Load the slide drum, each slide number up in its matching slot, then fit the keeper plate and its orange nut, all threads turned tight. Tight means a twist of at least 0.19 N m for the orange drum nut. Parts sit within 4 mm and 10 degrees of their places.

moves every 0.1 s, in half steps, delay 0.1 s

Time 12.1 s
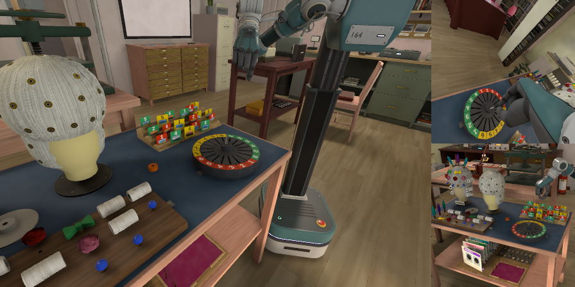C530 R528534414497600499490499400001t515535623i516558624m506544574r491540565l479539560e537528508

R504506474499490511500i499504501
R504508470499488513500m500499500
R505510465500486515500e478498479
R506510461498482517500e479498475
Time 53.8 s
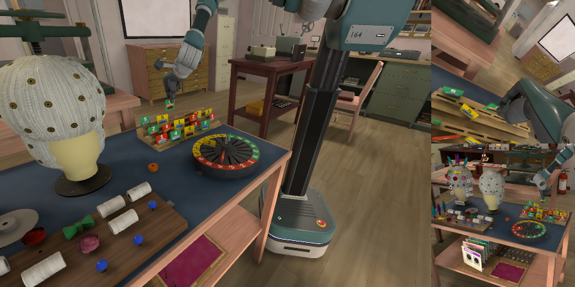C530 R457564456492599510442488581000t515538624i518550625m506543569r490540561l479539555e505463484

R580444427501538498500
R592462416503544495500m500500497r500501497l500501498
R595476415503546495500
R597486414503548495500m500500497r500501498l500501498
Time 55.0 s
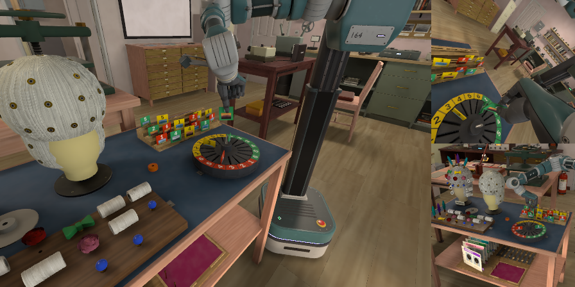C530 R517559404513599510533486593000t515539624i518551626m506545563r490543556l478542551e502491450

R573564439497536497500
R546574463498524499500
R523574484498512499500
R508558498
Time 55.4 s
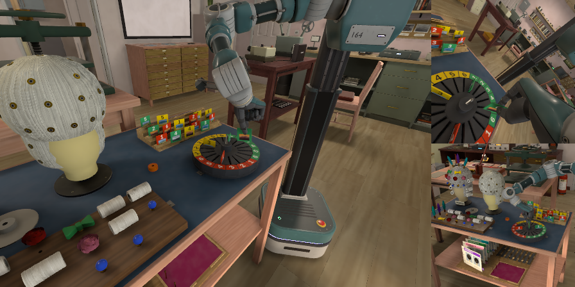C530 R527574395516599506550486586000t515539624i518551626m506545562r490543556l478542551e505499442

R502538501t503512496
R502518501
hold
hold
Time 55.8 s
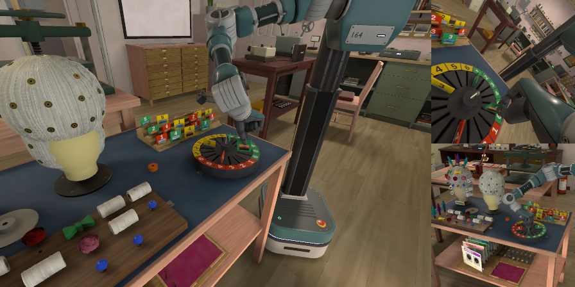C530 R527579395516598506550487586000t515538624i518551626m506545562r490543556l478542551e506502441

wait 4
R503498503
hold
hold
hold
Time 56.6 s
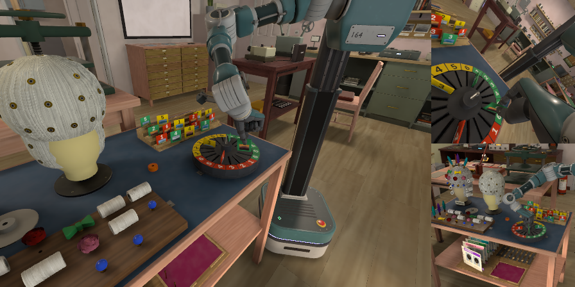C530 R527579395516599506550487586000t515538624i518551626m506545562r490543556l478542551e506502441

R502500501500504500500
R503504503498514499500
R503508505495516497500t504512496i501489496
R503508505
R503508503500502500500
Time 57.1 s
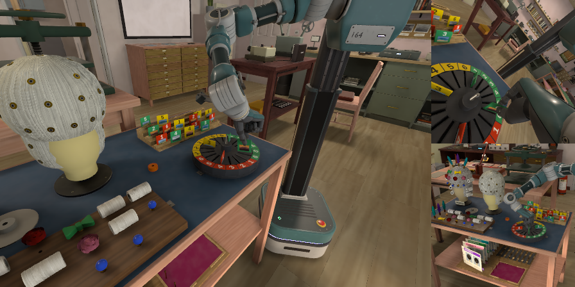C530 R528581395518598503556488582000t516539624i518551626m506545562r490543556l478542551e505501443

R501510502
R501510502501500504500
R502510501502500506500
R504512501504500507500
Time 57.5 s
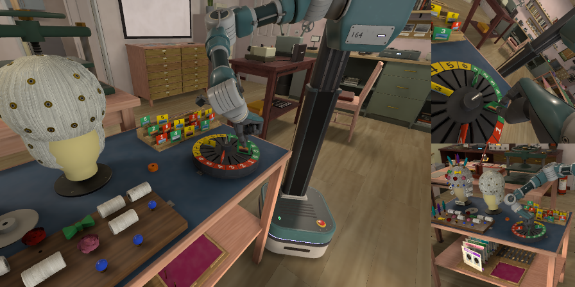C530 R528583395516599503557488581000t516539624i517551626m506545562r490543556l478542551e506502442

R501498502500500500500
R499494502500500500500
hold
hold
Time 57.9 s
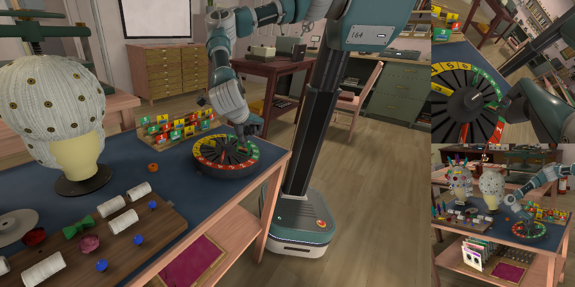C530 R527583396515599504557488581000t516539624i517551626m506545562r490543556l478542551e506502442

hold
hold
R501490502
R501482502
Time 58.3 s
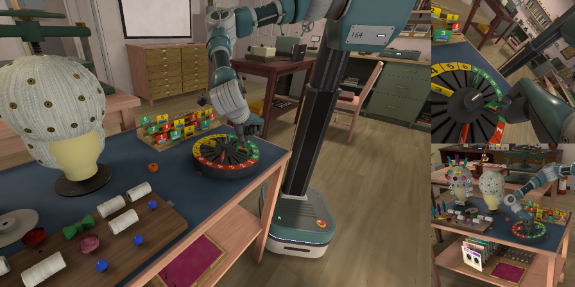C530 R527583396515599504557488581000t516539624i517551626m506545562r490543556l478542551e506502442

R502480501497500497500
R504482501496500493500
R504488501
R502494501
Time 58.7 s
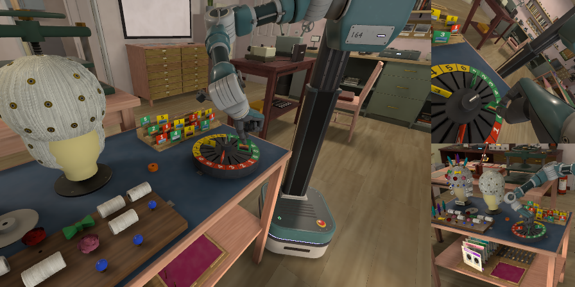C530 R528579395518598503557488581000t516539624i517551626m506545562r490543556l478542551e505500444

hold
hold
hold
R502502501500496500500
R502506499499488498500
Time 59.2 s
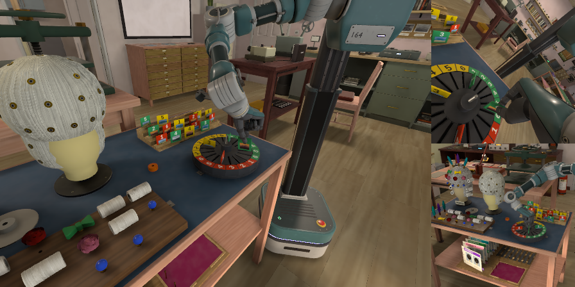C530 R528579395518598503556487582000t516539624i517551626m506545562r490543556l478542551e505501444

R502508499498486499500
R504510499498490499500
R502510501
R499510504500498500500
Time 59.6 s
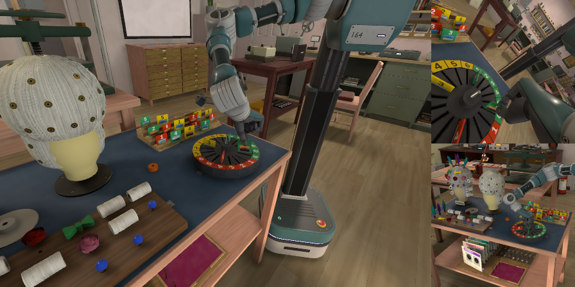C530 R528581395519598503549488586000t516539624i517551626m506545562r490543556l478542551e506502442

R499510504501500504500
R502510501502500506500
R506508498504500507500
R508508498504500507500
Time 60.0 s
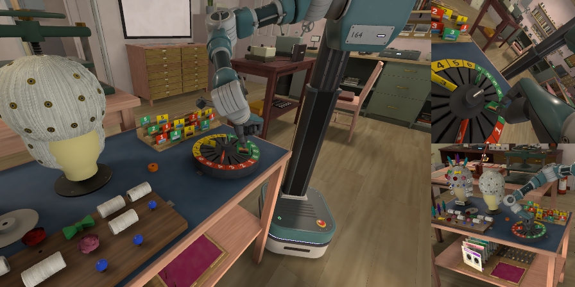C530 R527583395516599505550488586000t516539624i517551626m506545562r490543556l478542551e506503441

R508508500503500510500
R508510500503500510500t503513495
R508510498502500508500
R506510498504500507500
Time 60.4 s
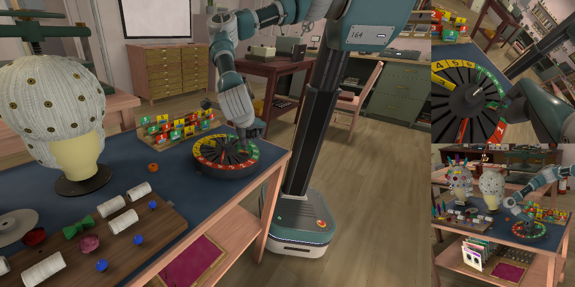C530 R528586395510599507550489586000t516539624i517551626m506545562r490543556l478542551e507505439

R504508501
R502508501
R501510502
R502508501
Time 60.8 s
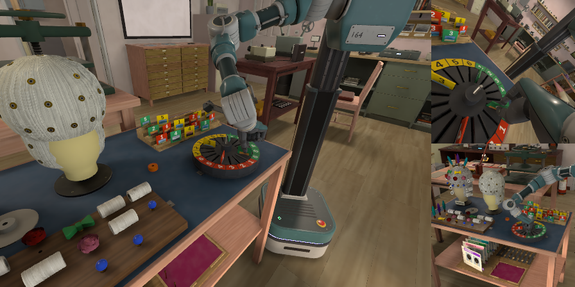C530 R529588395508599509550489586000t516539624i517551626m506545562r490543556l478542551e508506437

R502504501
hold
hold
R502498501t502511496i501489496
R502496501t501505498i500495498
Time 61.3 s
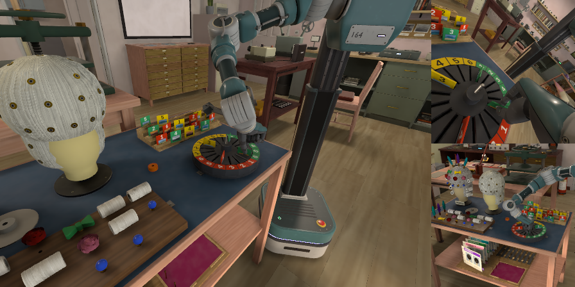C530 R529589395508599509551489586000t516539624i517551626m506545562r490543556l478542551e508506437

Rt500499500i500501500
R502494501
R502490501t501499500i501502500
R502484501t501498500i500502500
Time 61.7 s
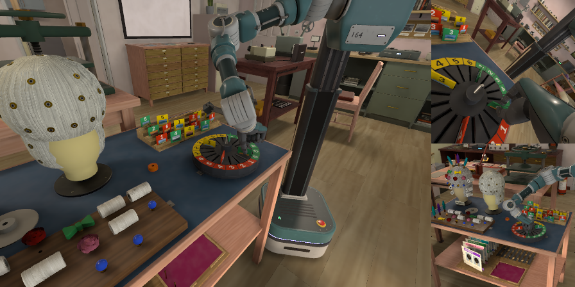C530 R529588395508599508550489586000t515537624i517553626m506545562r490543556l478542551e508506438

R501470502t501496500i500504500
R497454505500498500500t500493500i499509500m500499505r500498504l501498502
R477442516500492500500t499495500i498508500m500499507r500499504l501498505
R454438531500484500500t499498500m500497506r500498507l500499504
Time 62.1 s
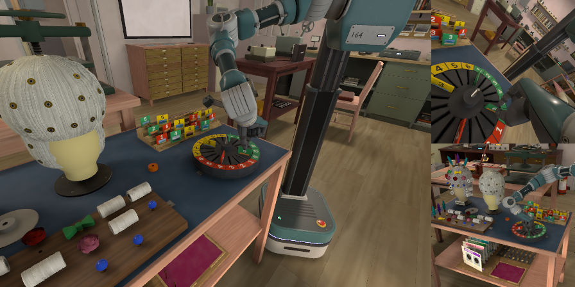C530 R528580395508599508549489586004t516532624i517559626m506544565r490542558l479541552e506502441

R428448548501476502500i499501500m500500505r500500504l500499503
R410462559501470502500m500500505r500500503l500500502
R401476563501468502500m500501504r500500502
R397484566501466502500r500500502l500500502
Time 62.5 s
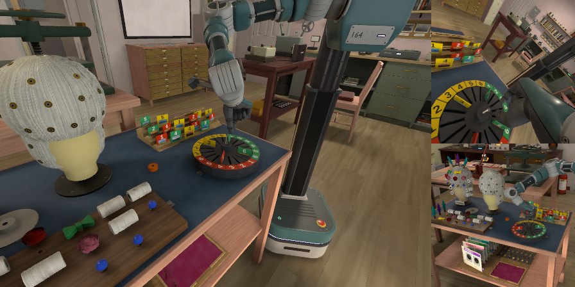C530 R511571405506599509533489594006t515531624i516562626m507543572r490541563l478539556e502493450

R397490566501466502500m500500501r500500502
R397494566501466502500r500500502l500500502
R397500566501466502500r500499501
R397504566501464504500r500499501l501500501
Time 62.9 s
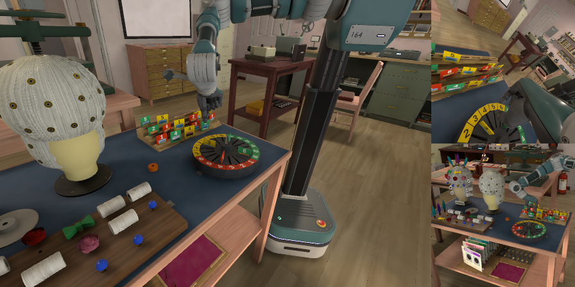C530 R488569419503599510509489599006t515531624i516562626m507543574r490541565l478539559e501486460

R397506566501464504500
R399508566501466502500
R401510565501466502500
R405512562499468504500
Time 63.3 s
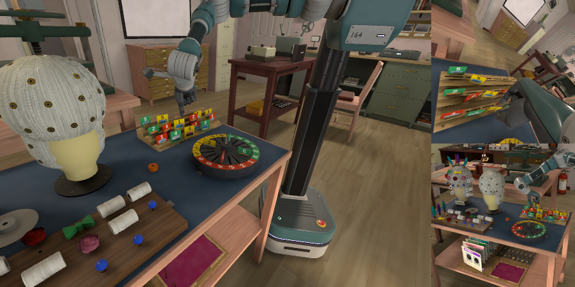C530 R466571433499599511484489598006t515531624i516562626m507543574r490540566l479539559e501482466

R417514555499472502500
R433514544499476502500
R456512530499484502500
R476510519501490502500
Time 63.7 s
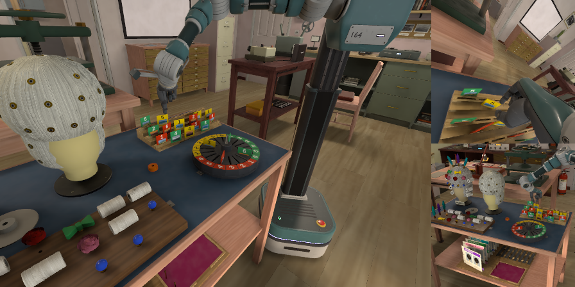C530 R449574444496599510465489593006t515531624i516562626m507543574r490540566l479539559e501480468

R491506506
R499502502
hold
hold
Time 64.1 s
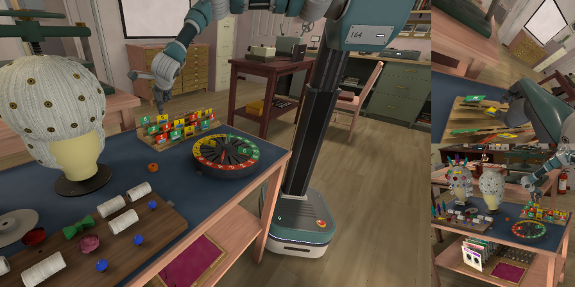C530 R446575445495599510462489592006t515531624i516562626m507543574r490540566l479539559e501480468

hold
hold
hold
R504500499
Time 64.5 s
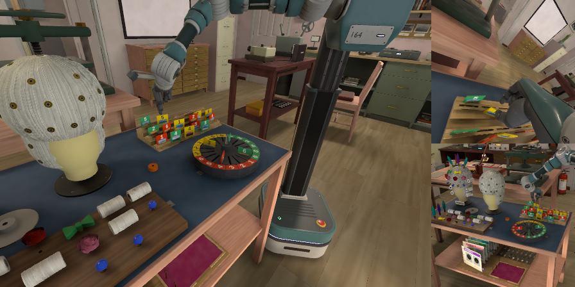C530 R446575445495599510462489592006t515531624i516562626m507543574r490540566l479539559e501480468

hold
hold
hold
R504506501
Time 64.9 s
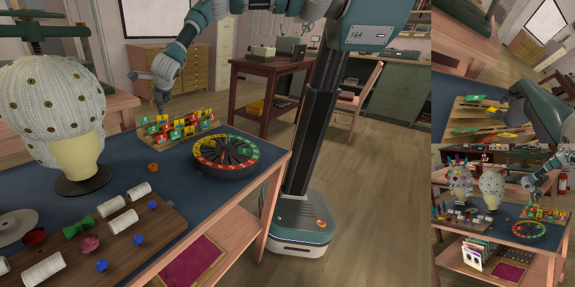C530 R446575445495599510463489592006t515531624i516562626m507543574r490540566l479539559e501480468

R504514501
R502522501
R502524499
R504520499
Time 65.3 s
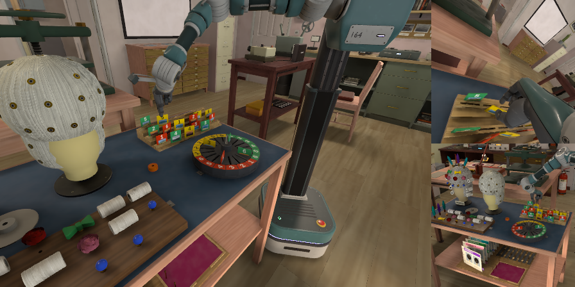C530 R446579445495599511463488592006t515531624i516562626m507543574r490540566l479539559e501483466

R502512501t500502500i500496500
R502506501t500505500i501494500
R502504501
Rt500504500i501494500
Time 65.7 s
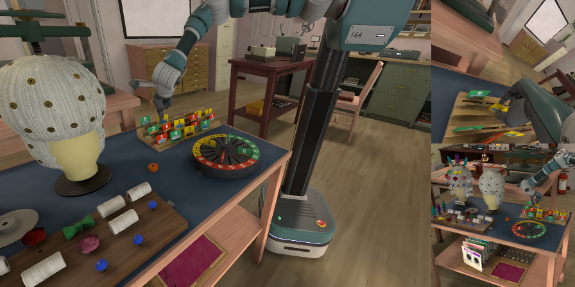C530 R447582445495599510463489592001t515534624i516558626m507543574r490540566l479539559e501484465

Rt499504500i500494500
Rt499504500
Rt500504500
Rt501502499i501496499
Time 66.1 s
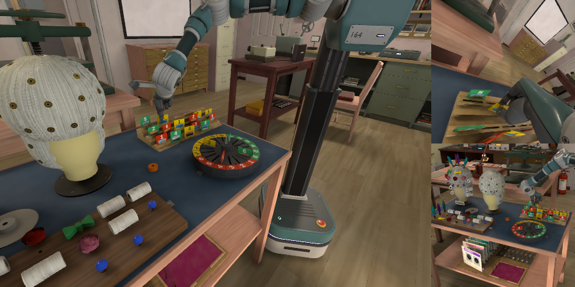C530 R446582445495599510463489592000t515537625i516552626m507543574r490540566l479539559e501484465

Rt501507497i501493497m500500499r500500499l500500499
R502496501t501511496i502488496m500500497r500500497l500500497
R502488501t501512496
R502478501m500500497r500500497
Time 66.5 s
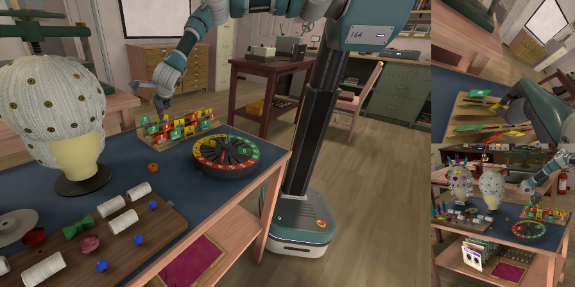C530 R446582445495599510462489592000t515538624i517551626m507543572r490540564l479539557e501484465

R504462501m500500497r500500497l501501498
R508448498498504501500m500500497l501501498
R526446489499520502500m500500497r500500497l501501498
R546454480499536502500m500500497r500500497l500500498
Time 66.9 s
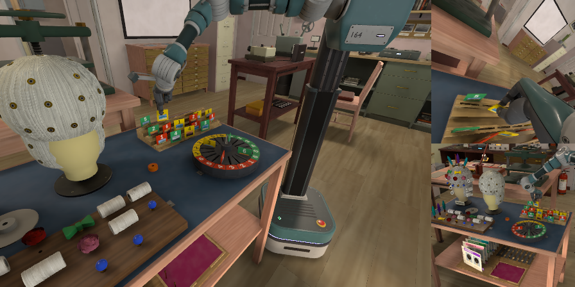C530 R447573444495599510465489593000t515538624i517550625m507544568r490540561l479540555e501479469

R563470471499548502500
R570482467499556502500m500500497r500501497l500500498
R573494464499558504500
R573500464499558504500
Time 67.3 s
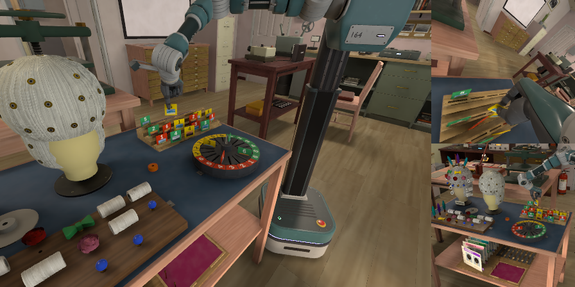C530 R461567438496599510501490599000t515538624i517550625m507544565r490541558l479540553e501481466

R574506466501560502500m500501498r499501499l500501499
R574508466501560502500
R576512466501560504500
R576514468501560504500t502512496i502490496m500501500r500502499
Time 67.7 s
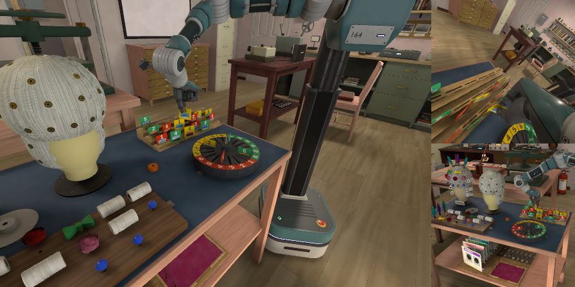C530 R476569430498599512543490590000t515538624i517550625m507544563r490542557l478541551e501485462

R574516466501558502500
R572516467502558501500
R572520467503558503500
R570522469503556503500i501492497
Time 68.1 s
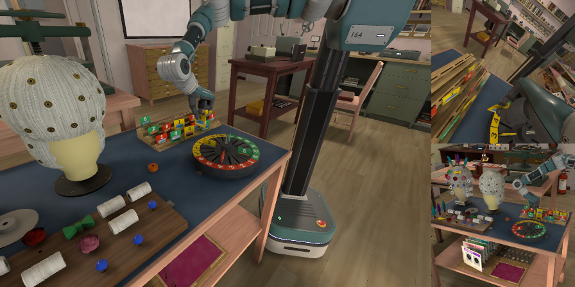C530 R491572423501599515577490563000t515537624i518549625m507545563r490543556l478541551e501487461

R561522474501550502500e499500496
R548520479500540500500
R531518486500526500500
R517520495500514500500
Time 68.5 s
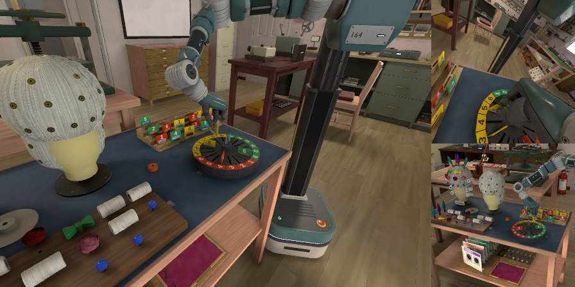C530 R503577417505599515593490535000t515537624i517549625m507545563r490543556l478541551e501487460

R508512500
hold
hold
hold
